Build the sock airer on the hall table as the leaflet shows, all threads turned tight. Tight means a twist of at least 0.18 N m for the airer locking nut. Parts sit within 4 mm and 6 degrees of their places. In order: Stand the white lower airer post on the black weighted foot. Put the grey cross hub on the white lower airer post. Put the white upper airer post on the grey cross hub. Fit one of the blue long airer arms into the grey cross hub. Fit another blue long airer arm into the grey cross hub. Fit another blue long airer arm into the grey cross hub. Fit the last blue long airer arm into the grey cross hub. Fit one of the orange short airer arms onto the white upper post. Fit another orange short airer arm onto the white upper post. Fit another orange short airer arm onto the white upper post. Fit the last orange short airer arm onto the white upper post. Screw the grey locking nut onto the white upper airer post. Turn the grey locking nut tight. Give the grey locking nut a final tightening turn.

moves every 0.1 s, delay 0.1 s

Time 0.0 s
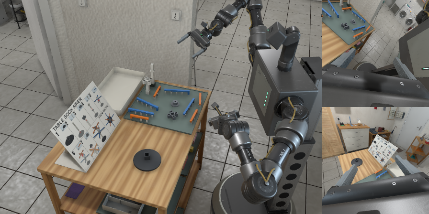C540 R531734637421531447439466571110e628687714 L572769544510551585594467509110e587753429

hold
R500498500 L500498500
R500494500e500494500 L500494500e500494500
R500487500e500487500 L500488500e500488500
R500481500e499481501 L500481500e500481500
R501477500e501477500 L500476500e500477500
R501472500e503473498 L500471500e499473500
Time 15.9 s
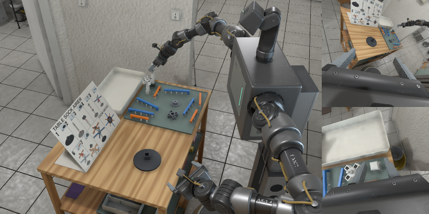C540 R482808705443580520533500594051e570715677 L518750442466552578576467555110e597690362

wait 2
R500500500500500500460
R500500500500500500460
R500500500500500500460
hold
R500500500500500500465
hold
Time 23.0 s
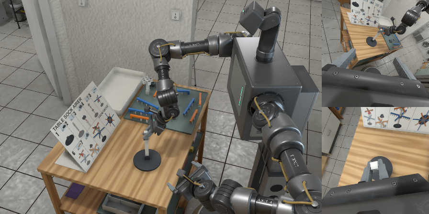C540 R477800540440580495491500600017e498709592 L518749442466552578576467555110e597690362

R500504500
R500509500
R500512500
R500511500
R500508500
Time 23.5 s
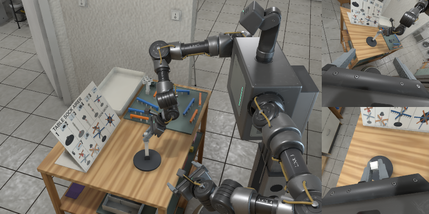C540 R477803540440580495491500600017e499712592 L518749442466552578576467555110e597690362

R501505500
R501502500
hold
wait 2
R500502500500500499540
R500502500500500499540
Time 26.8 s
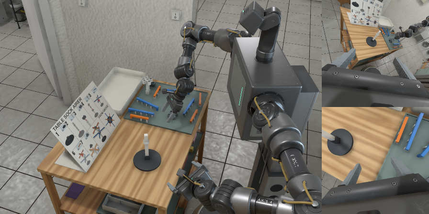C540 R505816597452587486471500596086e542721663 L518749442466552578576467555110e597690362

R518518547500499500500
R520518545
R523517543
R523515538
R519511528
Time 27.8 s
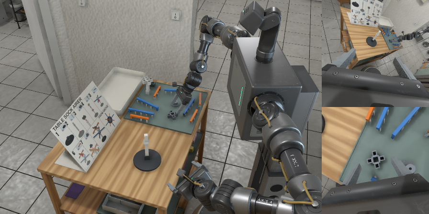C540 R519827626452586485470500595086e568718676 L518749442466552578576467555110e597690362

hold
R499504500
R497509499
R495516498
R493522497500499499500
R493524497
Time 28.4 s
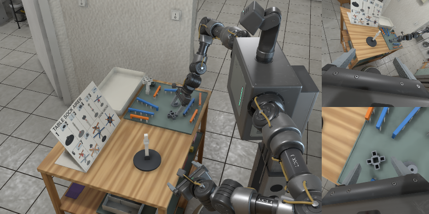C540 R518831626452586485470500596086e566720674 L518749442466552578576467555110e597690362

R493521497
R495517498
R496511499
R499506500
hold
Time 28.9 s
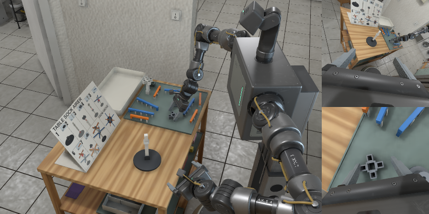C540 R515840625453587484470501595086e561728670 L518749442466552578576467555110e597690362

hold
hold
R500500500500500500460
R500500500500500500460
R500500500500500500460
R500500500500500500460
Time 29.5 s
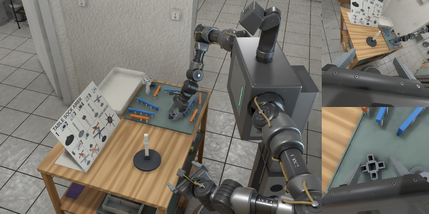C540 R515841625453587485470500595074e560728670 L518749442466552578576467555110e597690362

R500500500500500500490
R500500500500500500490
R500500500500500500490
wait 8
R500494500
R498486499
R492475493500501500500
R486468486500502500500
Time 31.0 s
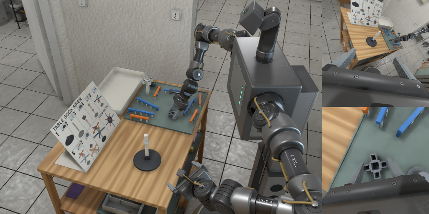C540 R514839625453587485470500595063e561726671 L518749442466552578576467555110e597690362

R480465476500502500500
R476465468500503500500
R475467461500503500500
R477469459501503500500
R478470457500503500500
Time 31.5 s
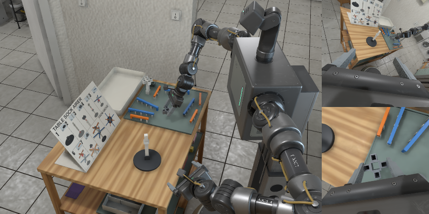C540 R505822612452587487474500596063e556721670 L518749442466552578576467555110e597690362

R479470456500503500500e454494475
R480471456500503500500e448491468
R480471455500503500500e443487460
R481472455500503499500
R481472455501503499500
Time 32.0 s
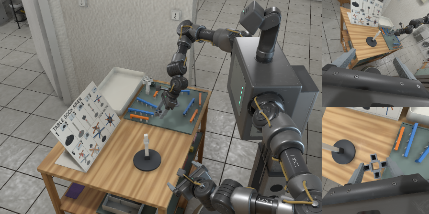C540 R495807590451586489479501598063e533718658 L518749442466552578576467555110e597690362

R482473455501503499500
R482474454501504500500
R483474454500504500500
R485476454500504500500e466475437
R488481455500504499500e472474437
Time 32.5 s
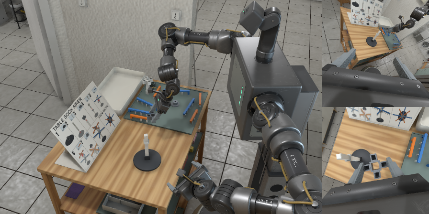C540 R486793568451587492484500599063e509708630 L518749442466552578576467555110e597690362

R493487458501504499500e477473437 Le500500500
R500497471501504500500e486484451
R503502484500503501500
R505507496
R502502500
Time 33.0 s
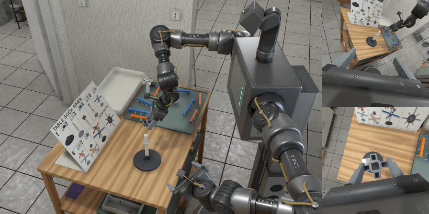C540 R483789550450587496490499600063e499699604 L518750442466551579576466555110e597690362

hold
hold
hold
R498500494
R495501489
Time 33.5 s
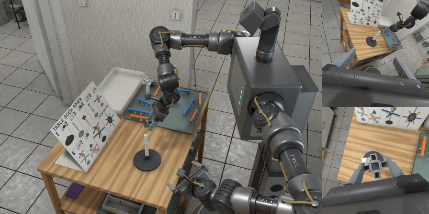C540 R483789550450587495491500600063e499699603 L518749442466552578576467555110e597690362

R490503481
R487504476500501500500
R489505478
R493505485
R497506493
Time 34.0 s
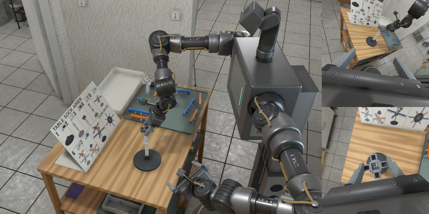C540 R479791541450587496492500600063e498701595 L518749442466552578576467555110e597690362

R499506499
R500507502
R500507501
R500507500
R500508499
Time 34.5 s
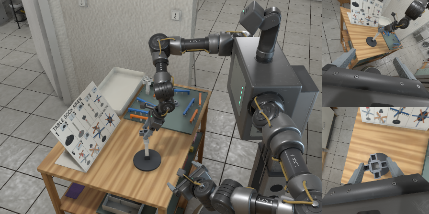C540 R478794540450587496492500600063e498704594 L518749442466552578576467555110e597690362

R500513500
R500518501
R500521501
R501521501
R500515500
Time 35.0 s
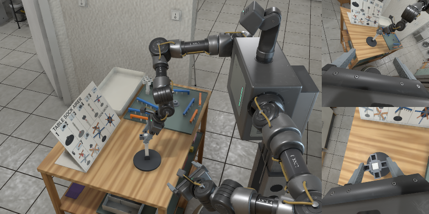C540 R478801540450587496492500600063e499710594 L518749442466552578576467555110e597690362

R501508500
R500502500
hold
hold
hold
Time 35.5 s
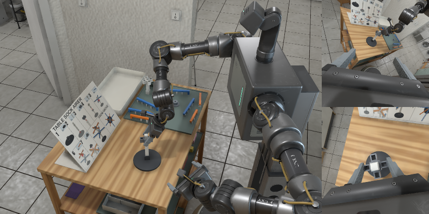C540 R478805540450587496491500600063e499713594 L518749442466552578576467555110e597690362

R500501500500500500523
hold
hold
hold
hold
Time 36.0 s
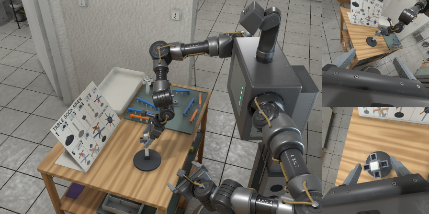C540 R478806540450587496491500600086e499714594 L518749442466552578576467555110e597690362

hold
hold
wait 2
R501494501e499493498
R503487501
R504475501
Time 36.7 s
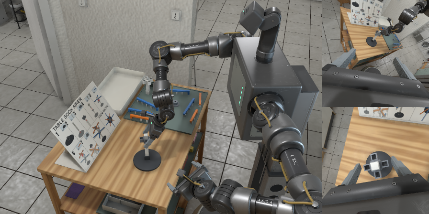C540 R478805540450587496492500600086e499713594 L518749442466552578576467555110e597690362

R503468502
R492462510500502500500
R483465520500505500500
R482477536500510500500e501476526
R487491551500515501500e504476525
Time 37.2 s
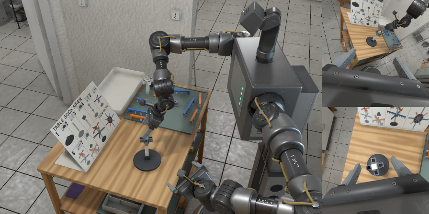C540 R476790543450586497494500600086e498701598 L518749442466551579576467555110e597690362

R492500558500517502500e504484527
R494502559500518502500e506492530
R497505558501518501500
R497506559501518501500
R498507558501517502500
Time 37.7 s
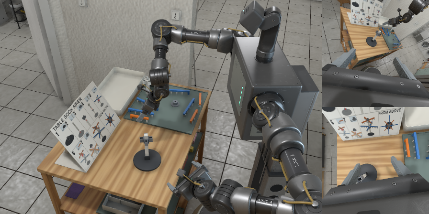C540 R472788571449585512523500597086e501694613 L518749442466552578576467555110e597690362

R498507559501517502500
R499508558501518501500
R499508557501518501500e512502527
R500508558501517502500
R500508557501517502500
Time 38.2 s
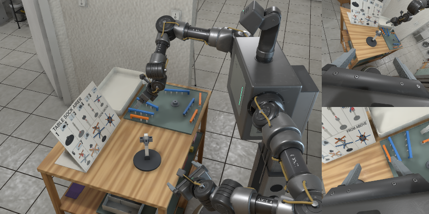C540 R470793603454584529554500584086e509697632 L518749442466552578576467555110e597690362

R501508557501516501500
R502509556501516501500
R503509557501515501500
R503509555501514501500
R503509555502513501500
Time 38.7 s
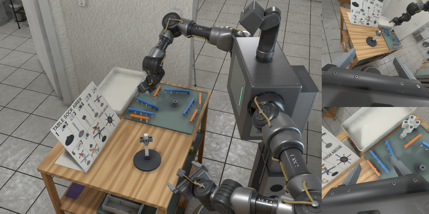C540 R471797628461582541573500568086e516700643 L518749442466552578576467555110e597690362

R504510553502512501500
R506510554501511501500
R506510553501510501500
R508511553501509500500
R508511551501508500500e521510519
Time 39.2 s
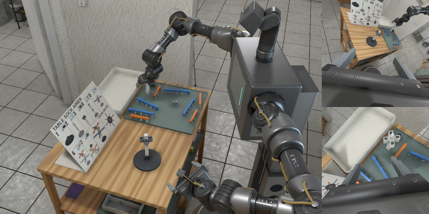C540 R473802658471581551586500550086e528704655 L518749442466552578576467555110e597690362

R509510548500506501500e525512520
R510510543500504501500
R508508532
R505504519
R502502509
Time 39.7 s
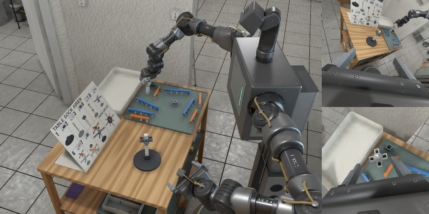C540 R477807678474581553590500543086e536708662 L518749442466552578576467555110e597690362

hold
hold
hold
hold
R500506502500501500500
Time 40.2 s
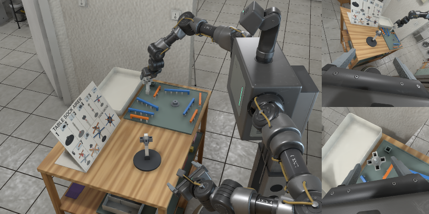C540 R478807681474580553590500544086e537708663 L518749442466552578576467555110e597690362

R498514504
R496523508
R495528509
R496525509
R498518506500500500500
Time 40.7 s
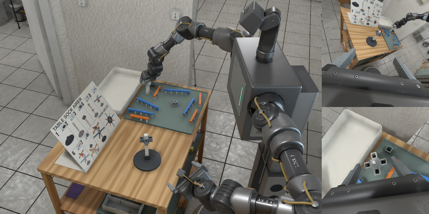C540 R476817684475581554590500543086e535713660 L518749442466552578576467555110e597690362

R499508504
R500503501
hold
hold
hold
R500500500500500500460
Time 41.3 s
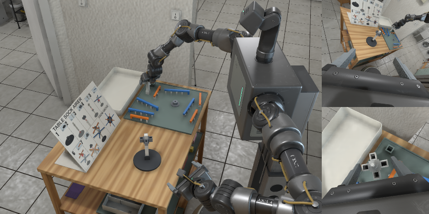C540 R476820685475581554590500543086e534717658 L518749442466552578576467555110e597690362

R500500500500500500460
R500499500500500500460
R500499500500500500460
R500500500500500500460
R500500500500500500490
R500500500500500500490
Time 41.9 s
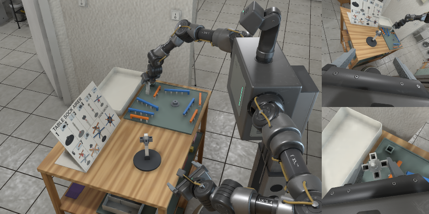C540 R476820685475581554590500543064e534717658 L518749442466552578576467555110e597690362

R500500500500500500490
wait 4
R500493500
R500485500
R499474498500499500500
R498468493500497500500
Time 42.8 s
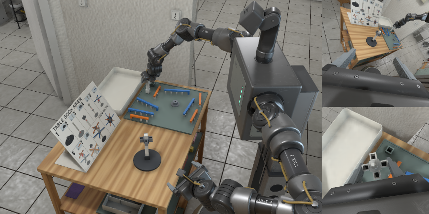C540 R476817685475581554590500543064e534715659 L518749442466552578576467555110e597690362

R492467481500491500500e506476509
R487470469500485500500e504479506
R486473458500480500500e503480504
R488476454500479500500e504483505
R492478451500479500500
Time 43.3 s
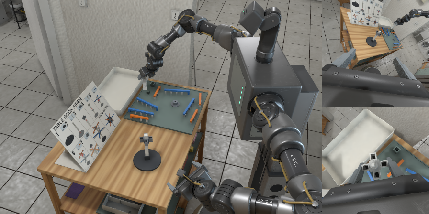C540 R471802672463580547578500562064e537705663 L518750442466552578576467555110e597690362

R494479450500479500500
R496479449500480500500
R496479448500479500500
R496480446499479500500
R497481446499479500500e494488497
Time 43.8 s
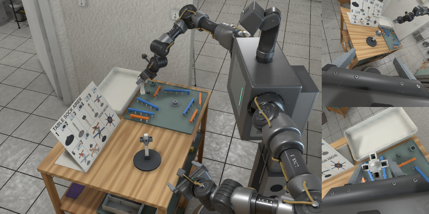C540 R468791646449580531551499586064e538699664 L518749442466552578576467555110e597691362

R498480446500479500500
R499480447500479500500
R500481446500480500500
R500481446499480500500
R500481445500479500500
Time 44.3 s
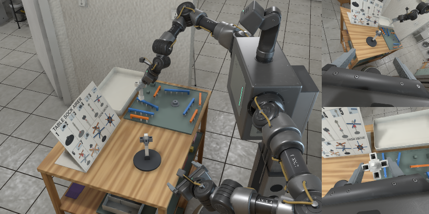C540 R468781619441580511518500598064e534694661 L518749442466552578576467555110e596690362

R501482445500479499500e483488485
R502483443500479499500e483488483
R502483443499479500500e481489482
R502484443499479500500
R504486443500479500500
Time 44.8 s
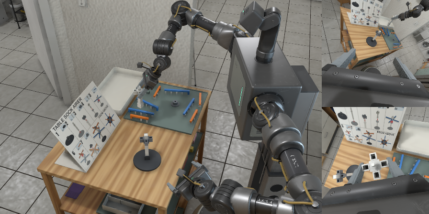C540 R469772591442581489482500598064e526689654 L518749442466552578576467555110e597690362

R505488443500480500500
R506490441499480500500e479495474
R506492441499480500500e478494470
R507494442500480500500
R509496442500481500500
